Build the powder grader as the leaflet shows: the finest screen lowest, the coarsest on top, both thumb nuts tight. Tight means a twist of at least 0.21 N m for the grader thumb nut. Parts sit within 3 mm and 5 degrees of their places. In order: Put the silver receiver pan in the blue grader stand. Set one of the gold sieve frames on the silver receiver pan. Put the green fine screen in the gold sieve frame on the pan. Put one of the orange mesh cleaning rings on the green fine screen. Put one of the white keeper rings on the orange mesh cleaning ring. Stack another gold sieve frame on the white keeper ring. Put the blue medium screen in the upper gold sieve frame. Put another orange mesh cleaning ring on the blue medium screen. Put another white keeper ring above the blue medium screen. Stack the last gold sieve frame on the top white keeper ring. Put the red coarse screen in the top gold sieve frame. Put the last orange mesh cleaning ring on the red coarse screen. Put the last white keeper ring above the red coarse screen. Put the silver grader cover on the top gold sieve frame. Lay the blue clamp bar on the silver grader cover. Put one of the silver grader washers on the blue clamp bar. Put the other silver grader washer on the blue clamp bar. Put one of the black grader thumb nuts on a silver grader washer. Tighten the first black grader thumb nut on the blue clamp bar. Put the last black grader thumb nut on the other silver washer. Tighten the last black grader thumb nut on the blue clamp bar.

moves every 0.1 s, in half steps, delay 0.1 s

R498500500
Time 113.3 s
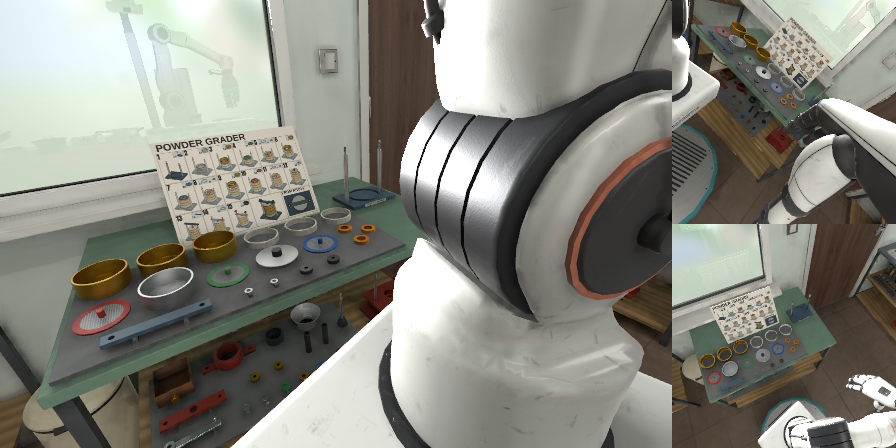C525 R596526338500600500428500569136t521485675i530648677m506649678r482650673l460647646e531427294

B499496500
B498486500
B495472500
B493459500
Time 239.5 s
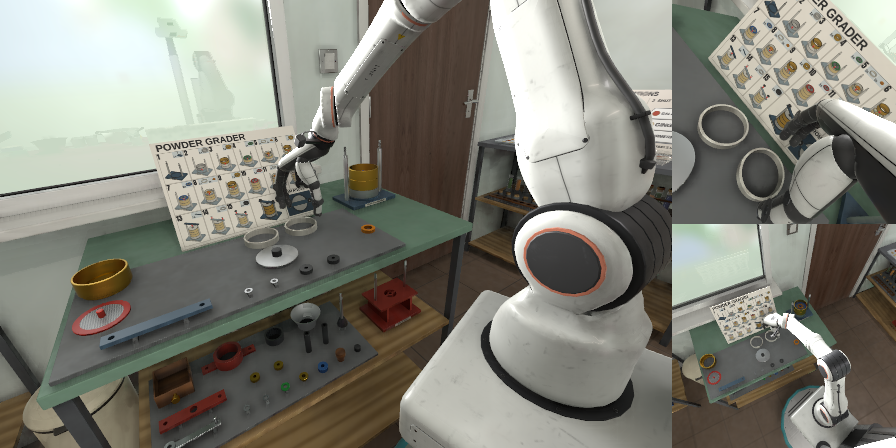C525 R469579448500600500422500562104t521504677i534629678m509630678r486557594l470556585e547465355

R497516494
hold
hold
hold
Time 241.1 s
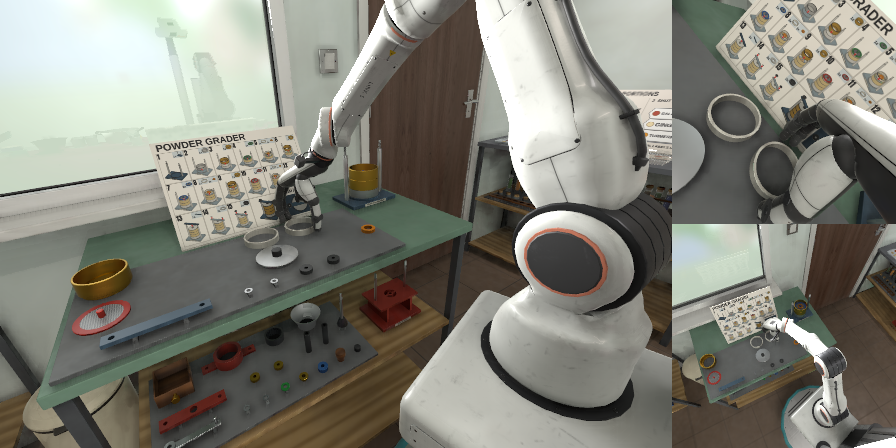C525 R468588446500600500421500562104t521504677i534629678m509630678r486557594l470556585e544467358

hold
R502498500t500503500i500497500m500497500
Rt500509500i500492500m500491500
Rt500512500i500488500m500488500
Rt500501500i500499500m501500500
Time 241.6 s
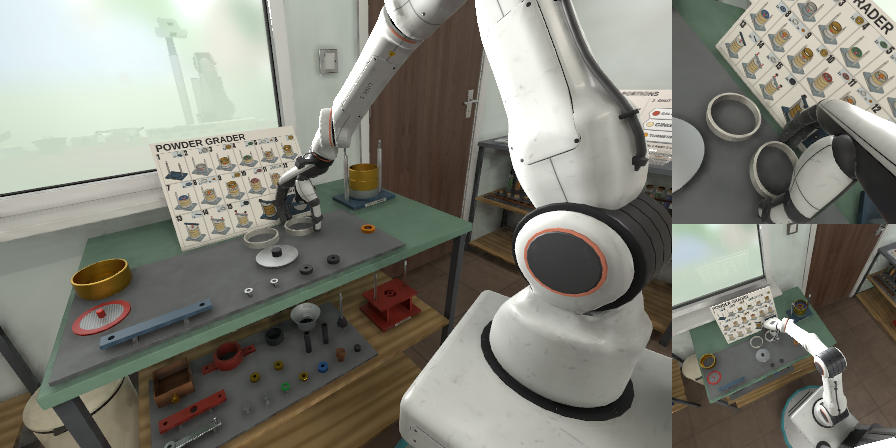C525 R468588447500600500421500562096t522508677i534625678m509626678r486557594l470556585e544467359

Rt500504500i500499500m500499500r500500499l500500499
Rt500510500i499497500m500497500r500500496l501500496
R500496498t501516499i499492500m500492499
R500482498r500500496l501501496
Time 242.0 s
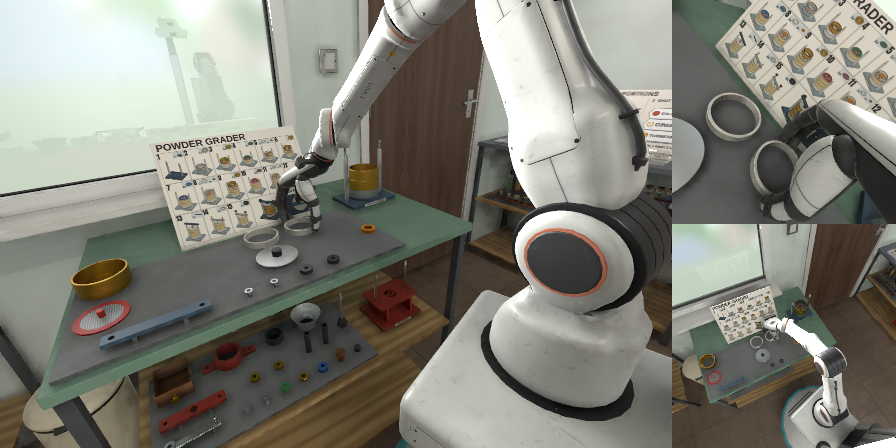C525 R468588447500600500421500562087t521513677i534622678m509622678r486557592l470556583e544467359

R502466498t501515499i500491500m500491499r500500496l501501496
R502458500r500500496
R500466500r500501496l500501497
R500480500t500515499r500501496l500501497
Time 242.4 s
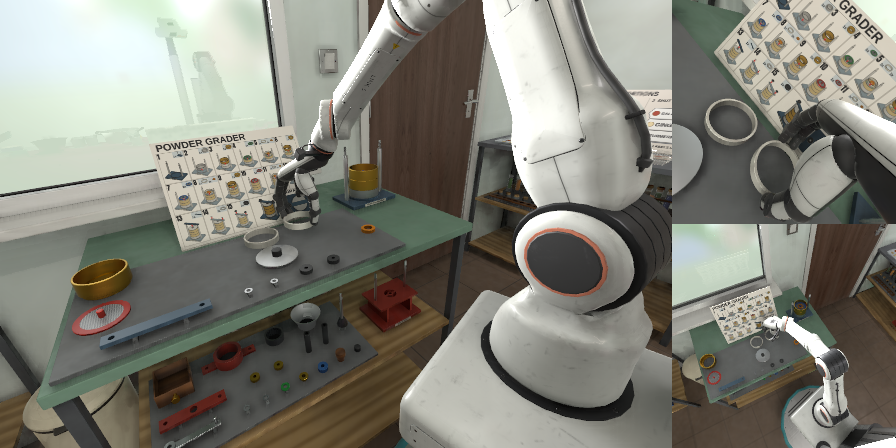C525 R469582447500600500421500562085t522514677i534620678m509621678r486557587l470557578e545466356

hold
R502498498r500501496l500501497
hold
R502496498
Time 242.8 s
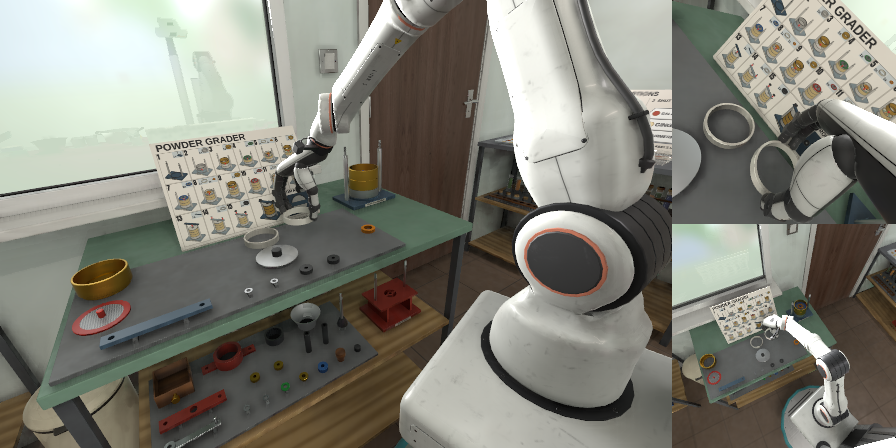C525 R468580447500600500421500562085t521514677i534620678m509621678r486558582l469558575e546465355

R508482503r499502498l500501499
R513466507
R527442514
R540428521
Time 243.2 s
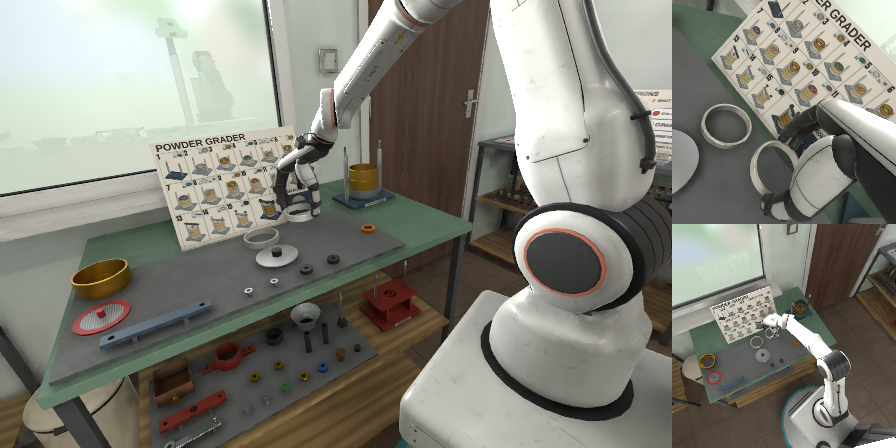C525 R470577447500600500421500562085t521514677i534620678m509621678r486560580l469560573e547464354

R556424531500502502500
R567432538
R577444542498502500500
R582456547498504498500
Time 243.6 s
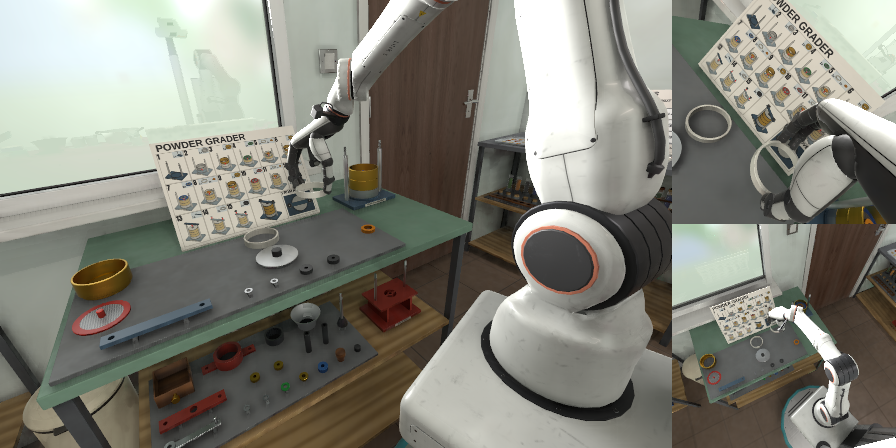C525 R481562454499600501422499562085t521514677i534620678m509621678r486560580l469560572e553462351

R586464547
R586468547500504498500
R588468549
R588468549500504500500
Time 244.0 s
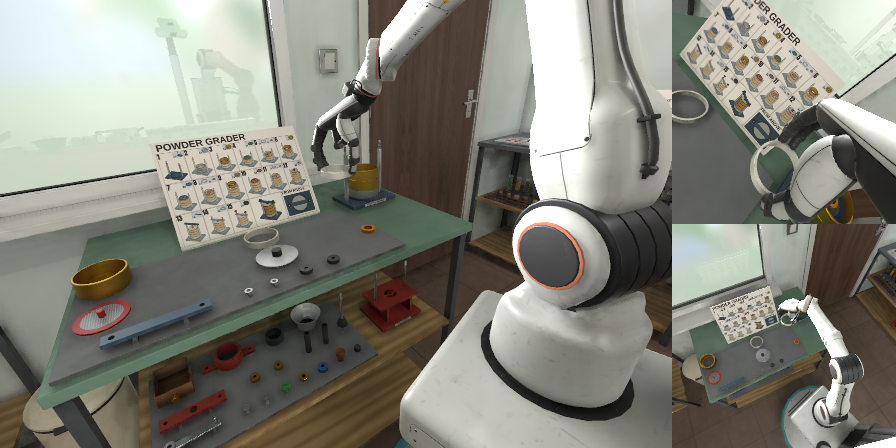C525 R499553464499600500424499564085t521514677i534620678m509621678r486560580l469560572e557462352

R584472553
R579478559500504498500
R567492568
R550504576500502498500
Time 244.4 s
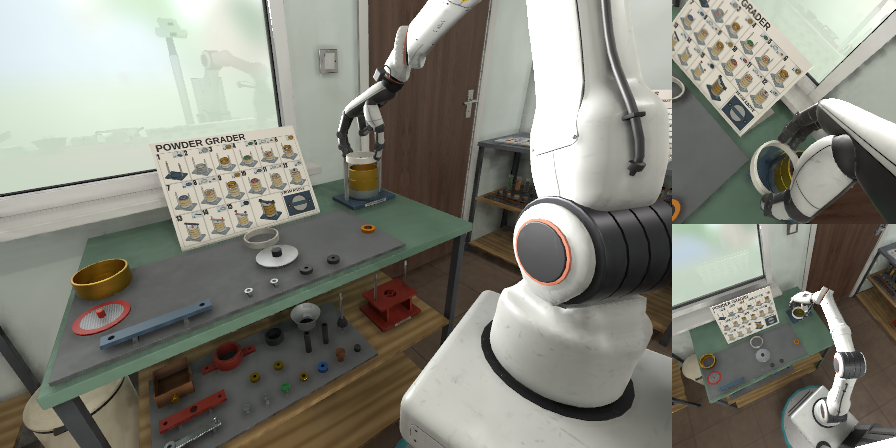C525 R518547476499600500425499566085t521514677i534620678m509621678r486560580l469560572e561464358

R526520578
R504530575500502500500
R484538567
R475540558t502515499r500502499
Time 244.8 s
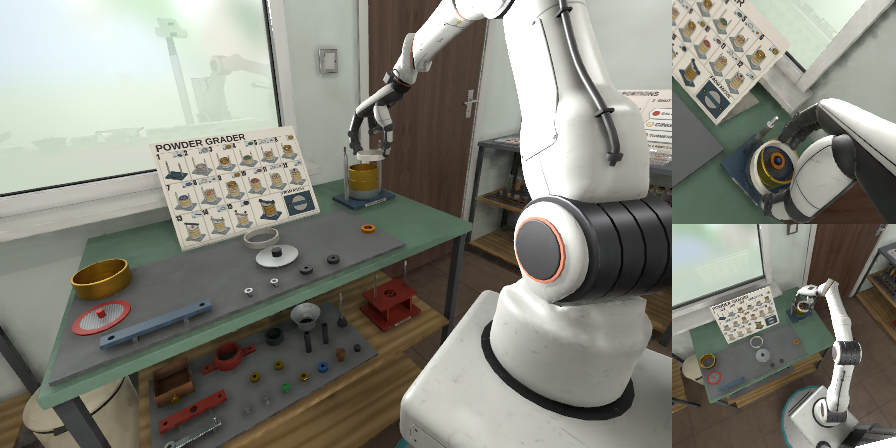C525 R524551493499600499426500567085t521514677i534620678m509621678r486560580l469560572e562473374

R474534544
R480522528
R489508511
hold
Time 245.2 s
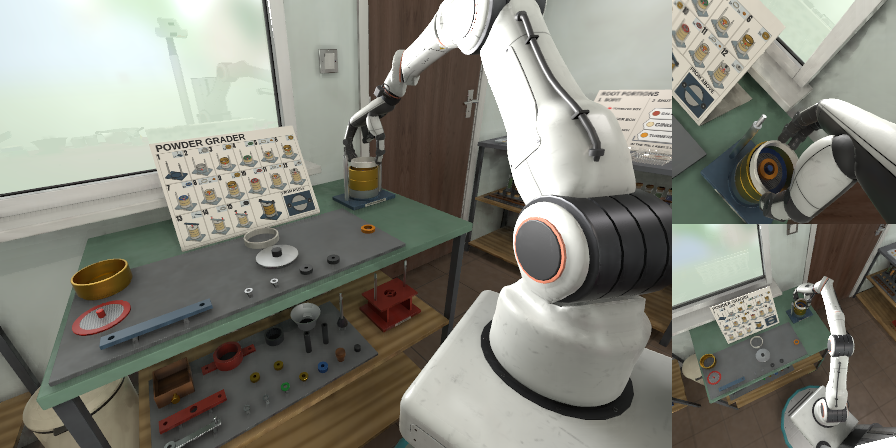C525 R520558503500600498426501567085t522514677i534620678m509620678r486561579l469560572e560482385

hold
hold
hold
R498496498
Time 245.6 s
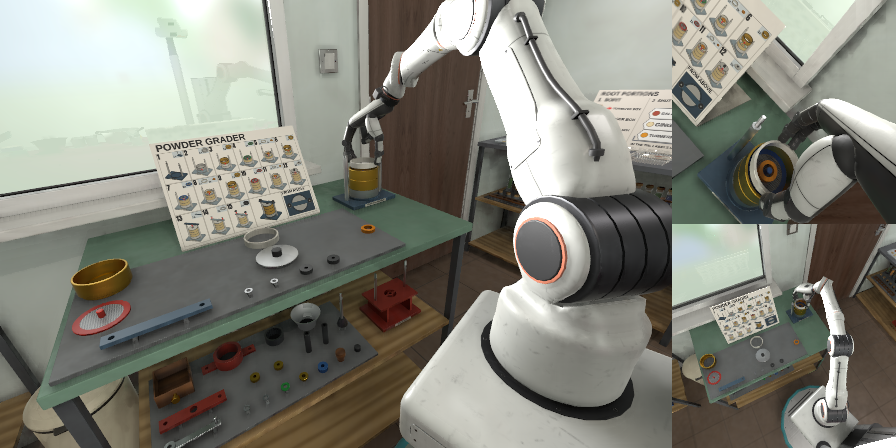C525 R519559504499600499426500567085t522514677i534620678m509620678r486561579l469560572e559481385

R496496498
hold
hold
hold
R500500496
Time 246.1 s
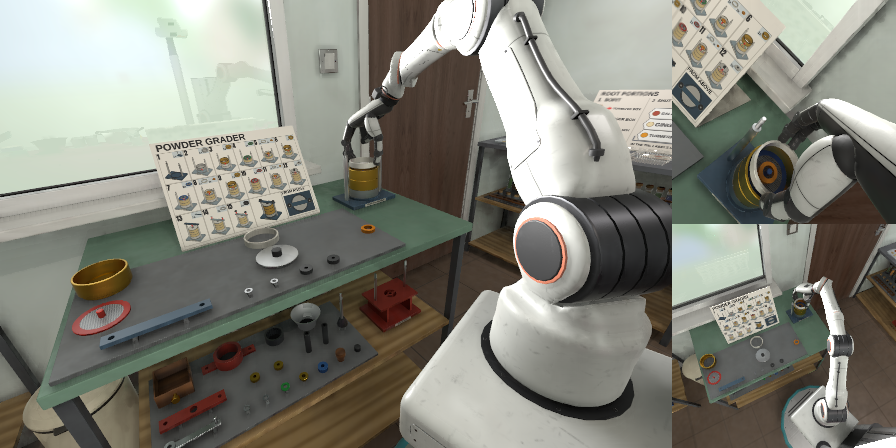C525 R519558504499600500426500567085t522514677i534620678m509620678r486561579l469560572e559481385

R500502498502502498500
R500504498
R500506496502500500500t500515499
R502508498
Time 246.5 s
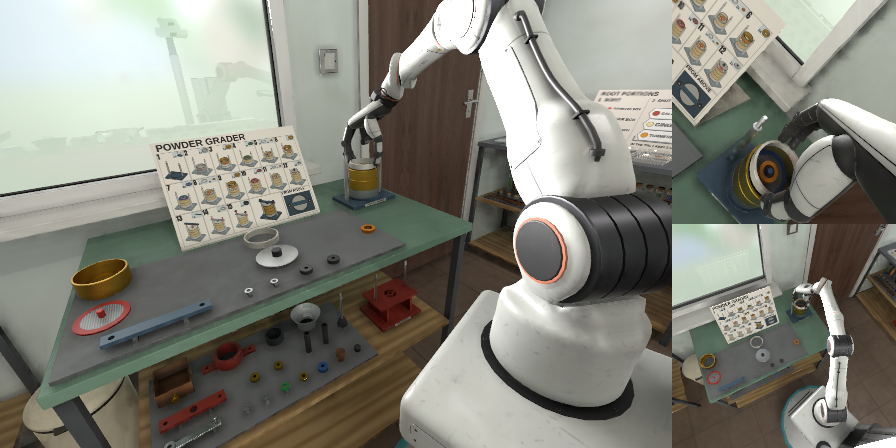C525 R519560504500600501427500568085t522514677i534620678m509620678r486561579l469560572e559481384

R502508498
R500506498
hold
hold
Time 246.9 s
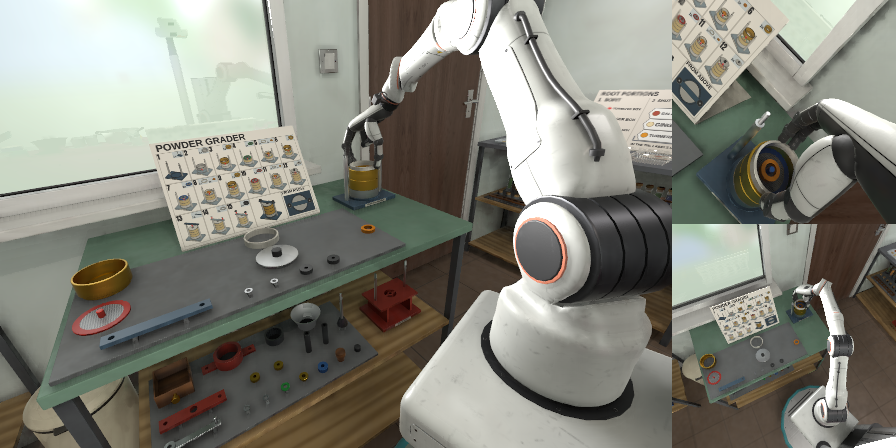C525 R519562504500600501427499568085t522514677i534620678m509620678r486561579l469560572e559481384

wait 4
R502496496
hold
hold
hold
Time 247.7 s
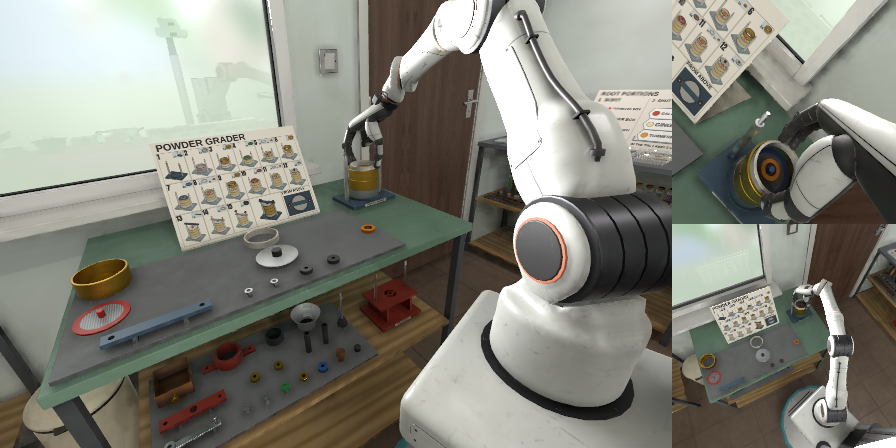C525 R519561504500600501427499568085t522514677i534620678m509620678r486561579l469560572e559481384

Rt500512500i499494500m500494500
Rt500504500i500498500m500498500
Rt500499500i500501500m500501500
Rt500499500
Rt500499500i500502500m500502500
Rt500498500i500503500m500502500
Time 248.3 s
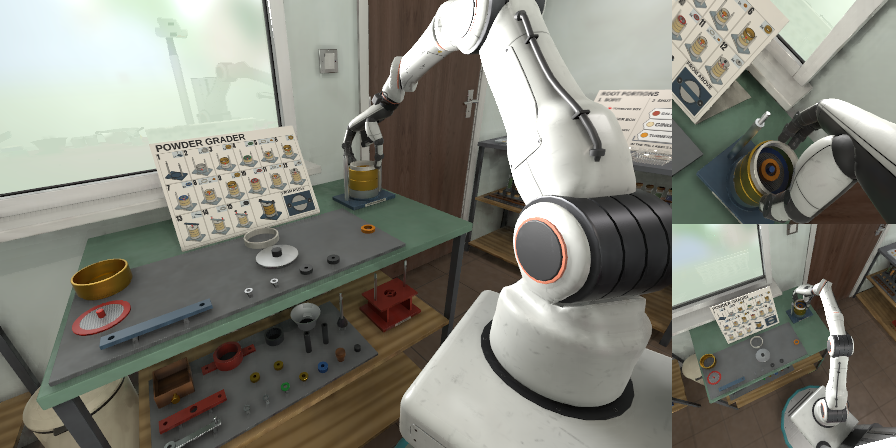C525 R519561504500600501426499568088t522512677i534621678m509622678r486561579l469560572e559481384

Rt500495500i500505500m500504500r500499502l500499502
Ri500503500m500503500l500500504
Rt500497500r500497508l501498505
Rr500498505l502497508
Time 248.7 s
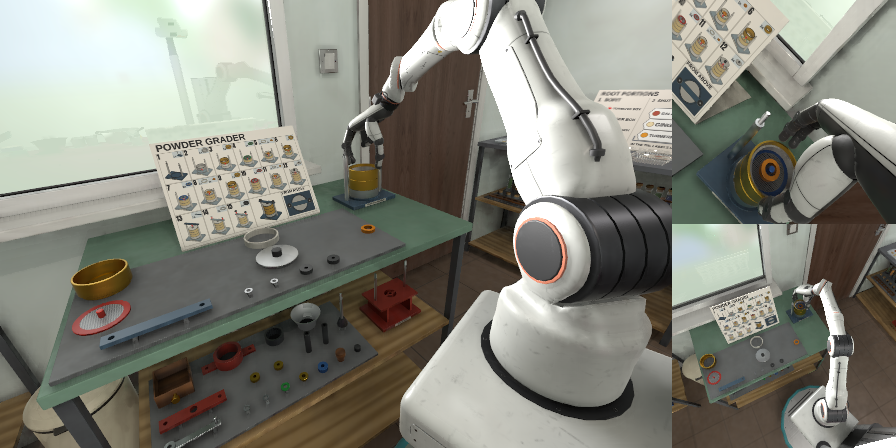C525 R519561504500600501426499568096t522508677i534626678m509625678r486560581l468559574e559481384

Rr500498509
Rr500499507l501498504
R500496498t500497500i500503500m500503500r500499506l500500503
R500480498t500492500i500508500m500509500l500500502
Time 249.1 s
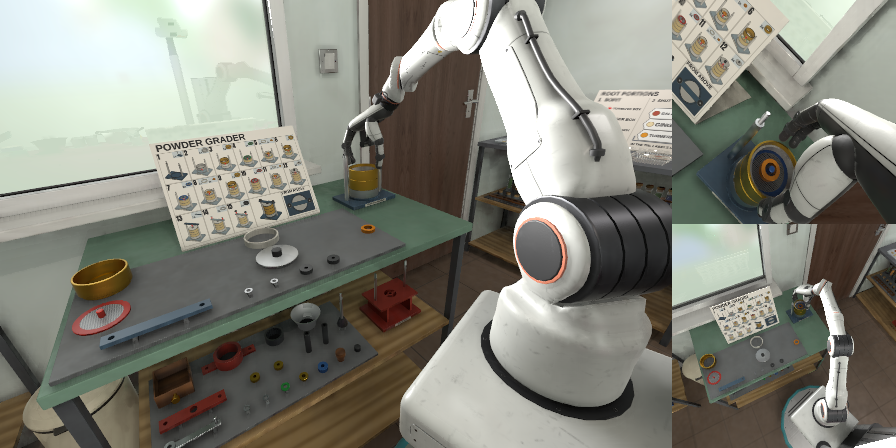C525 R519561504500600501426499568097t522507677i534626678m509626678r486557591l470556582e559481384

R496462496m500508500
R480452480
R457460464
R434476446500498500500
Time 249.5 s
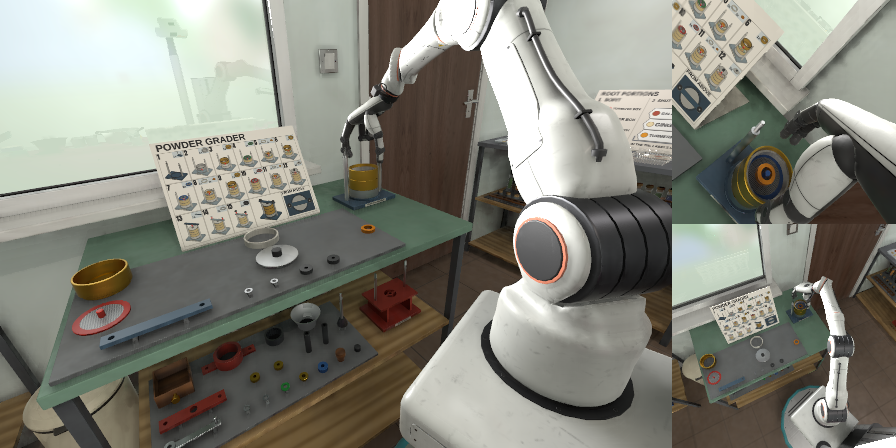C525 R518555502500600501427499568113t521499677i534634678m509634678r486557594l469556584e559479382

R421494437
R415504431500496500500
R415504431
R415504431498498500500
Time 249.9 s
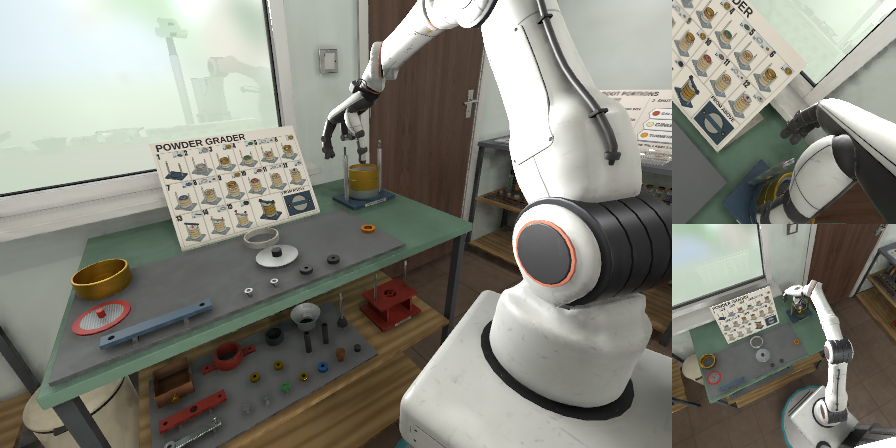C525 R501553490500600501425499567113t521499677i534634678m509634678r486557594l469556584e554473373

R417504433498498500500
R417504433500496500500
R415504431
R417504431
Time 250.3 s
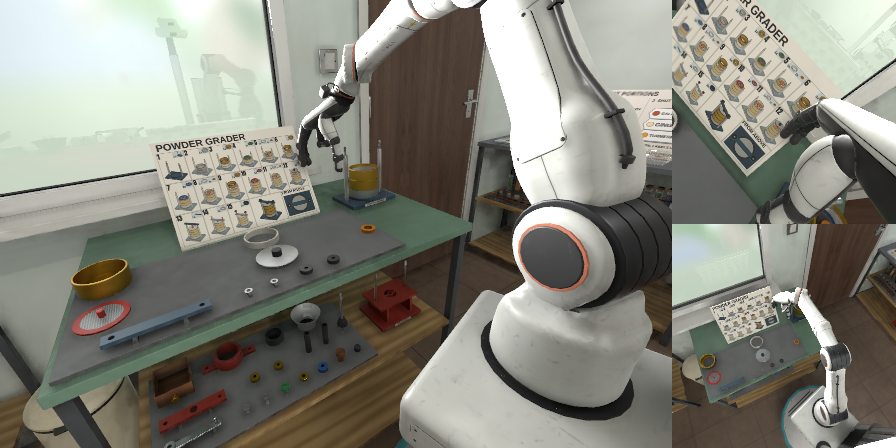C525 R482555476500600501424500565113t521499677i534634678m509634678r486557594l469556584e549469365

R417504433500496502500
R417504433
R417504433
R417504431498498500500
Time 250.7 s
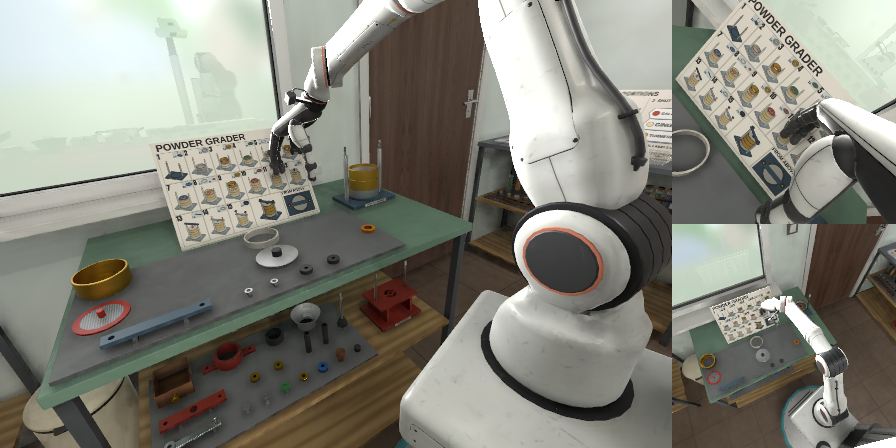C525 R464556461500600501423499564114t521499677i534634678m509634678r486557594l469556584e544467359

R415504433498496500500
R417506433
R417504433500498502500
R417504433500496502500
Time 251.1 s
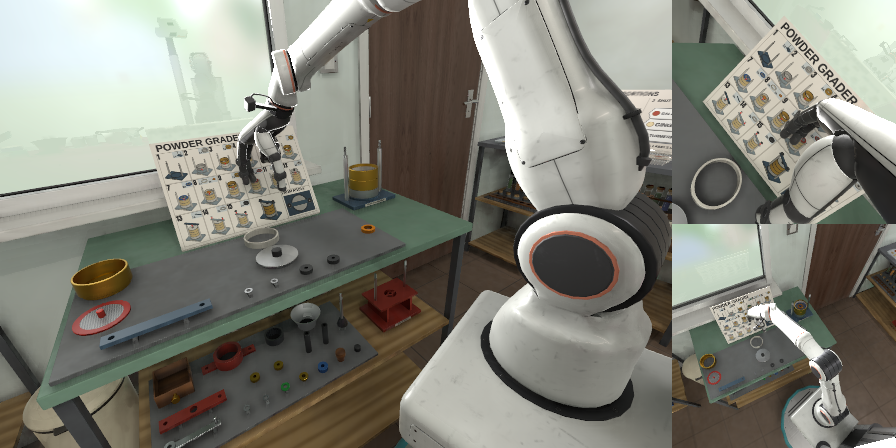C525 R445558446501600500422501563114t521499677i534634678m509634678r486557594l469556584e539467355

R417506431
R417506431500498502500
R417504433500498502500
R417506433500496502500
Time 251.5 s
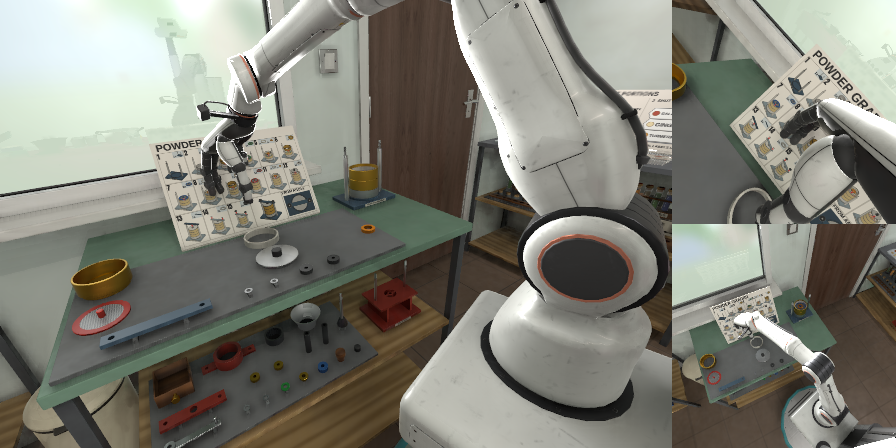C525 R426559432501600500421500562114t521499677i534634678m509634678r486557594l469556584e532469352

R419506433
R419504433500498502500
R417504433500498502500
R417506433500496502500
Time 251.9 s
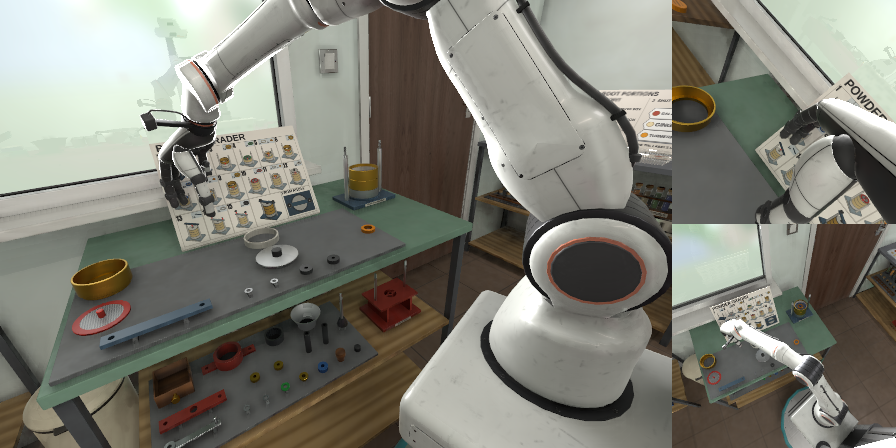C525 R408561417501600500420500560114t521499677i534634678m509634678r486557594l469556584e522473350

R417506433
R419504433500498502500
R419506433500498502500
R421512435500496502500
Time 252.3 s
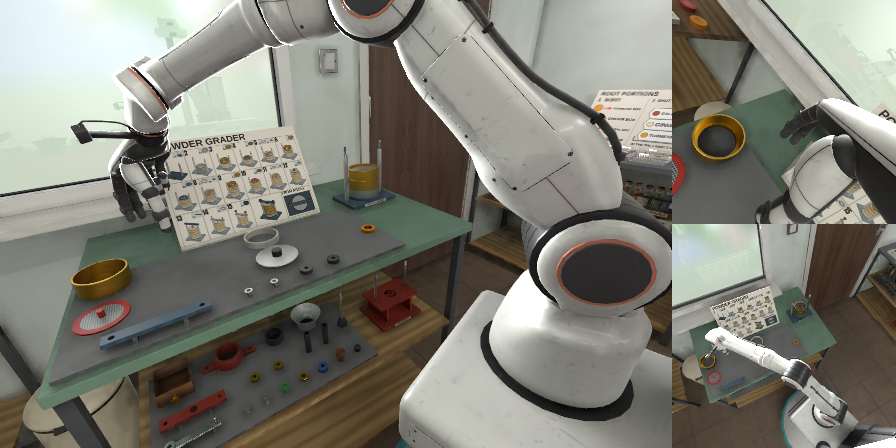C525 R389562403501600500419501559114t521499677i534634678m509634678r486557594l469556584e511480347

R425522438
R436540449
R453552462
R472550476
